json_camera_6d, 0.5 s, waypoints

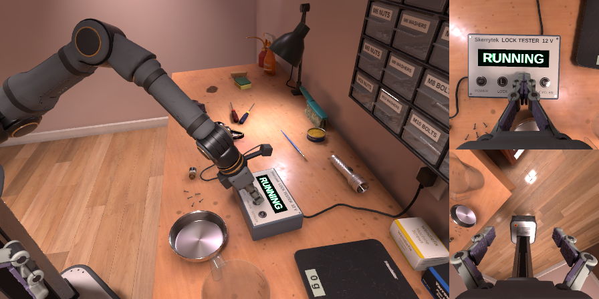R -235 184 263, 7 80 59, -61 50 -61, 106. L 88 128 745, 48 63 61, 29 55 -79, 0. Camera 1411, -7 -80 -59
{"right": {"position": [-0.235, 0.184, 0.263], "rotation": [0.785, 0.320, -0.530, -0.615, 0.500, -0.610], "gripper": 0.106}, "left": {"position": [0.088, 0.128, 0.745], "rotation": [0.829, -0.554, -0.078, 0.291, 0.546, -0.786], "gripper": 0.000}}

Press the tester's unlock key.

{"right": {"position": [-0.234, 0.184, 0.264], "rotation": [0.786, 0.321, -0.529, -0.615, 0.499, -0.611], "gripper": 0.106}, "left": {"position": [0.086, 0.114, 0.735], "rotation": [0.830, -0.553, -0.077, 0.291, 0.546, -0.786], "gripper": 0.000}}
